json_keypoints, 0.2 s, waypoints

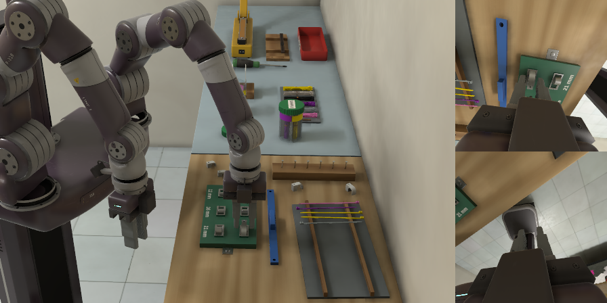R 307 -167 117, 0 0 -100, 0 -100 0, 24. L 446 69 46, 0 -1 -100, -93 -37 0, 24. Base. Camera 930 -1055 920, -37 79 -49, 91 42 0
{"right": {"points": [306.1, -168.1, 237.2, 306.6, -145.3, 117.3, 306.6, -189.7, 117.1]}, "left": {"points": [446.5, 69.9, 165.7, 425.7, 60.6, 45.8, 467.0, 77.2, 45.6]}, "base": [0.0, 0.0, 0.000]}

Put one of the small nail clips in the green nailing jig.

{"right": {"points": [305.9, -168.1, 237.2, 306.4, -145.4, 117.3, 306.4, -189.8, 117.1]}, "left": {"points": [443.1, 74.2, 183.8, 422.6, 64.2, 64.0, 463.2, 82.2, 63.7]}, "base": [-0.2, 0.1, 0.000]}
